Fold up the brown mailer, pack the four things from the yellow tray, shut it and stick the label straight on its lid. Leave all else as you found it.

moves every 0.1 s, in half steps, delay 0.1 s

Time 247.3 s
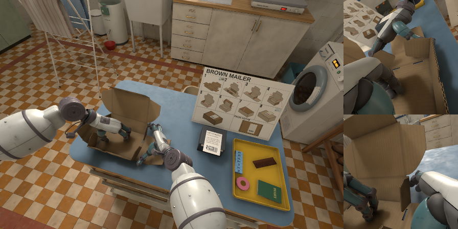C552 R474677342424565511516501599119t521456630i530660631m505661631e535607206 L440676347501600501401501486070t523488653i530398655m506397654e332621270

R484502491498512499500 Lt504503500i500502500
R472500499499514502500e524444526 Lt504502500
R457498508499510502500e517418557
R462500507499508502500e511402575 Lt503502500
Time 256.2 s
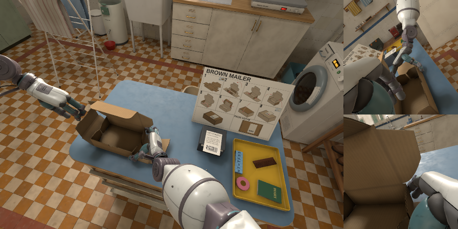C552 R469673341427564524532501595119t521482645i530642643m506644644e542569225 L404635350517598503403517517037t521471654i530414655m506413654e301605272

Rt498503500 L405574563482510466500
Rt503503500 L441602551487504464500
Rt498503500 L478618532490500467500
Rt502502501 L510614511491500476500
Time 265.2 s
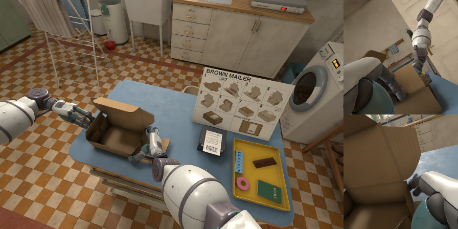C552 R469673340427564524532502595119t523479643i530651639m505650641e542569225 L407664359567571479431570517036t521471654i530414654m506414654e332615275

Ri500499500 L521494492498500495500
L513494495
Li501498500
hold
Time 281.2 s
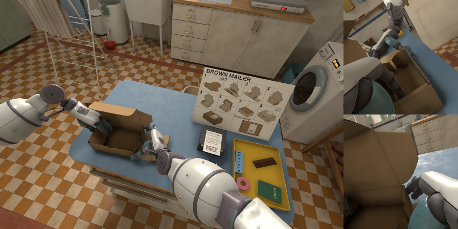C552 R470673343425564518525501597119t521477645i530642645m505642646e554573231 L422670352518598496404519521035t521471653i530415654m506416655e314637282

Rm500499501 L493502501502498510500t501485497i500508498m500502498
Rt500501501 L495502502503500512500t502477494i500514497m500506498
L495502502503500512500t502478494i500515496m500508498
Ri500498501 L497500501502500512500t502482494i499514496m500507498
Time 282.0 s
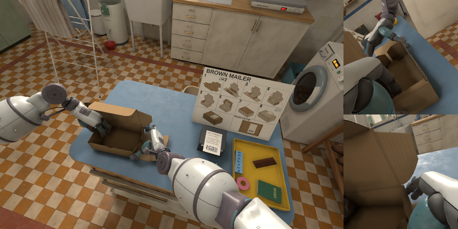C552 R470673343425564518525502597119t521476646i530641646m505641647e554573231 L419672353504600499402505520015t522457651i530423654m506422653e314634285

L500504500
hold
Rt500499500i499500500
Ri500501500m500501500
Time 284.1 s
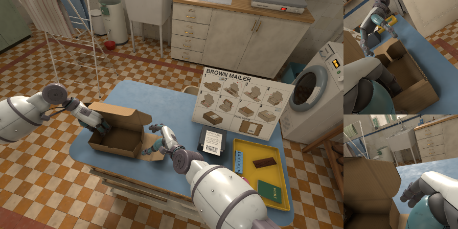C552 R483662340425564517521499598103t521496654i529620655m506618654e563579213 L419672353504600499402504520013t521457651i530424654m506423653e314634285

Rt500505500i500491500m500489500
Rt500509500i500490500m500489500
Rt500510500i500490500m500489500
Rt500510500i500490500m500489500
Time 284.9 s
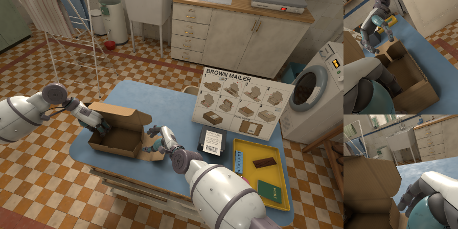C552 R482663340425564516521500598056t521516654i529594655m506590654e563579214 L419672353504600499402504520014t521458652i530424654m506424653e314634285

R535460474515484496500t500510500i501496500e522562420 Lt500497499m500502498
R530452465521480496500t500500499i500497500m500498500e518572414 Li500504499m500502499
R520454463526480496500t500500499i500499500m500500501e511570420 Lt500497499m500501500
R507470473520484498500t500502500m500499500e504552445 Li500503499
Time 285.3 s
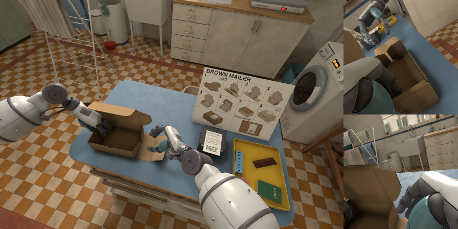C552 R488655335426565516510488599045t521523653i530588655m506588654e566588202 L419672353504600499402504520015t521460652i530424654m506424652e314634285

R503486488t500503500i500499500e500528474
Rt500500501i500499500m500500499
Rt500502500
Rt500503500i500501500 Lt501497500i500503500
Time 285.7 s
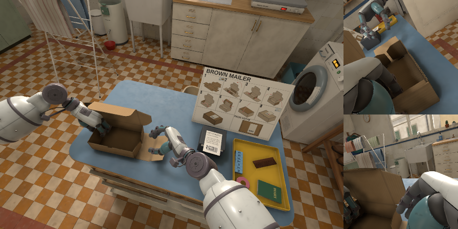C552 R488652332425565516505481598043t521524653i530588655m506588654e566594195 L419672353504600499402504520015t521460652i530424653m506424653e314634285

Re498512495
Rm500500501e496526489
Re494534489 Lt500496499
Re492538488
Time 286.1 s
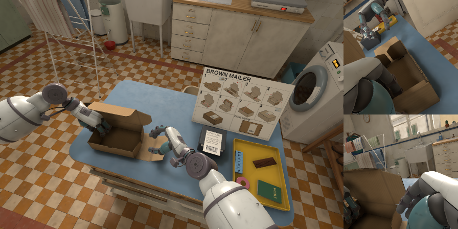C552 R488652332425564516505481598041t522527653i530588655m506588654e566596195 L419672353504600499402504520016t521460653i530424654m506424653e314634285

Re490540487
Re488542486
Re486544487
Re486546487
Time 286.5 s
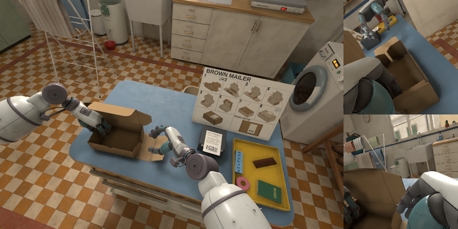C552 R488652332425564516505481598041t522528653i530588655m506588655e564604192 L419672353504600499402504520015t521460653i530424654m506424653e314634285

Re484548487
Re481552488
Re477552488
Re474554489
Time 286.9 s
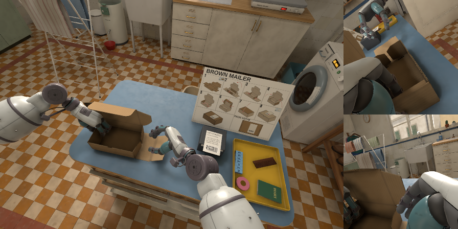C552 R488652332425564516505481598041t522528653i530588655m506588655e561614189 L419672353504600499402504520015t521459652i530424654m506424653e314634285

Re472556490
Re469560491
Re464562493
Re459562493
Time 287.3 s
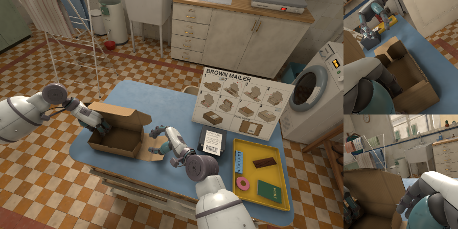C552 R488652332425564516505481598041t522528653i530589655m506588655e555626187 L419672353504600499402504520015t521459652i530424654m506424653e314634285

Re456562496
Re461552499
hold
hold
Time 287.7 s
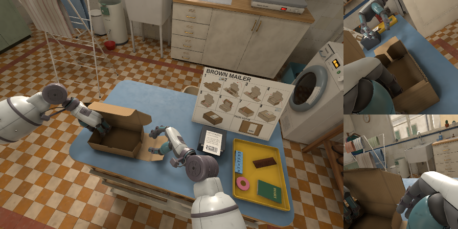C552 R488652332425564516505481598041t522528653i530589655m506588655e547638186 L419672353504600499402504520015t521459652i530424654m506424653e314634285

hold
R485490494503508482500
R468480488506514466500e522474490
R453472484508518456500e513484495
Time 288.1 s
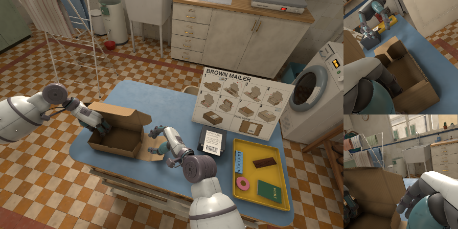C552 R488652332428567518506481598041t522528653i530589655m506588655e547638186 L419672353504600499402504520015t521460652i530424654m506424653e314634285

R445476485508518456500
R443480486510518456500
R422494488510520461500
R399508487510522463500
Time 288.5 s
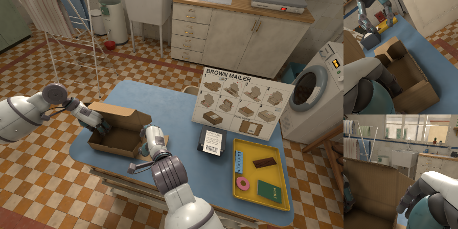C552 R478648329455584530511472595041t522528653i530589655m506588655e547638186 L419672353504600499402504520015t521460652i530424654m506424653e314634285

R381516488511522465500
R373518491512522468500
R370518498511516479500e383578549
R369514506510508487500e390560548
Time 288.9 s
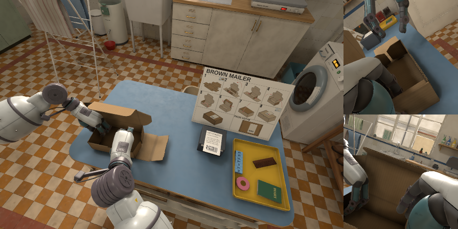C552 R454651327483589543519460590041t522528653i530589655m506588655e527655194 L419672353504600499402504520015t521460652i530424654m506424653e314634285

R374510513511502494500e398548543
R376510514510500498500e402542536
R389512515509498500500e414534528
R405512518508498501500e427524523
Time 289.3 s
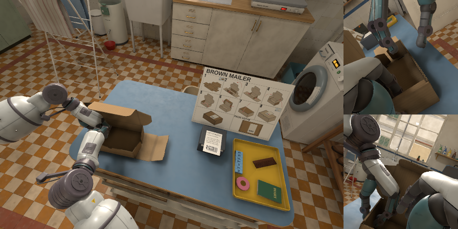C552 R429653330487586549519453586041t522528653i530589655m506588655e506666203 L419672353504600499402504520015t521460652i530424654m506424653e314634285

R439522519506498501500
R475532522
R497528518
hold
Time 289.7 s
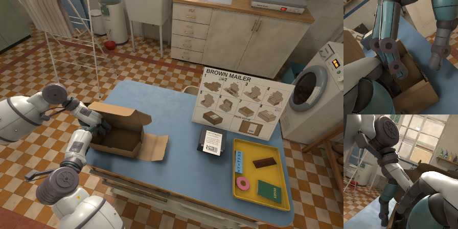C552 R418657334487584552518450585041t522528653i530589655m506588655e495670206 L419672353504600499402504520015t521459652i530424654m506424653e314634285

R501504503
Rm500501500
R502502501 Lt501496499i500504499
R499504493 Lt501492498i500506498m501502500
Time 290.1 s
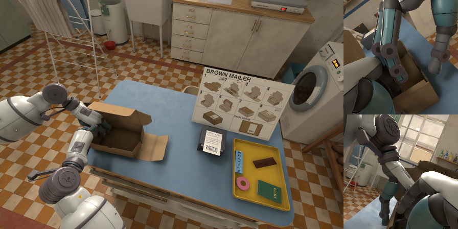C552 R418658335487584553518450585040t522528653i530589655m506588655e495670206 L419672353504600499402504520015t521460652i530424654m506424653e314634285

R495508482 Lm501503500
R493512482
R496516489 Lt501492498i500506498
R499518497
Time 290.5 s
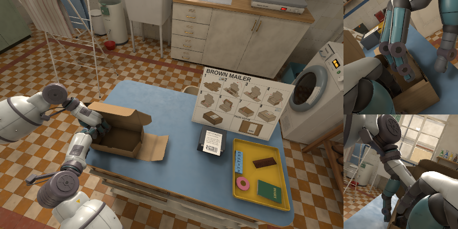C552 R417660332487584552518450585041t522528653i530589655m506588655e494671203 L419672353504600499402504520014t521459652i530425654m506425653e314634285

R500520500
R500516500
R500514500e504500495
R500510500i500499500e505500498
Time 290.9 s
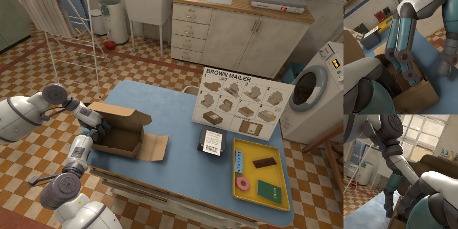C552 R417663332487584552518450585041t522528653i530589655m506588655e494672201 L419672353504600499402504520013t521459652i530426654m506425653e314634285

Re503500499
hold
hold
R501512503i500497500
R499518502i500496499
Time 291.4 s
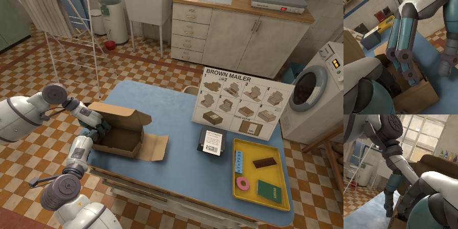C552 R417664332486584553518449584041t522528653i530590655m506588655e494672201 L419672353504600499402504520013t521459652i530426654m506425653e314634285

R498522504
R500526504i500495499 Lt502491498m500503499
R500528504
R500530504i500493500
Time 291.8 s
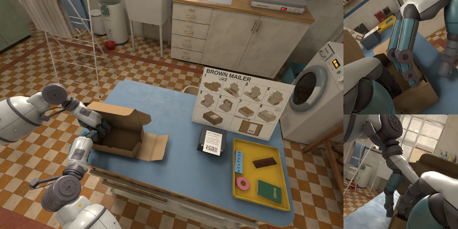C552 R417664332486583555518448583042t522528653i530591654m506588655e494672200 L419672353504600500402504520013t521459652i530426653m506425653e314634285

R500530504i499492500
R501530507i499490500
Ri499489499 Lt503490498
R500530509i499488499 Li499504499
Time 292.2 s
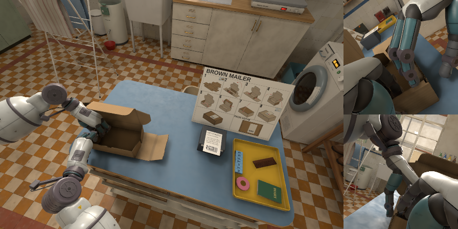C552 R417664331486582556518447583042t522528653i531592655m506588655e494673198 L419672353504600500402504520012t521459653i530427653m506426653e314634285

Ri499488498
Ri499487498
Ri499486498
Lm500502499
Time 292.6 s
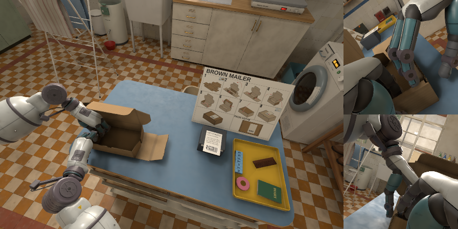C552 R417664332486581556518446582042t522528653i530592655m506588655e494673198 L419672353504600500402504520011t521459653i529427653m506427653e314634285

Ri499485498
Ri498485497
Ri498484497
Ri499484497 Lt503490497i500504499m500502499
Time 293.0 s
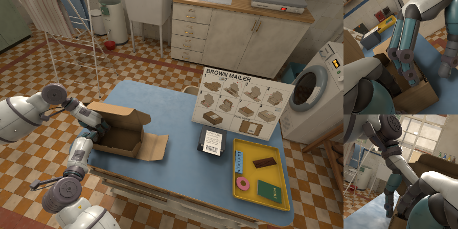C552 R417664332486581556518446582042t522528653i529591655m506588655e494673198 L419672353504600500402504520010t521458653i529428653m506427652e314634285

Ri500484497 Lm500501500
Ri500483497 Lm500500501
hold
hold
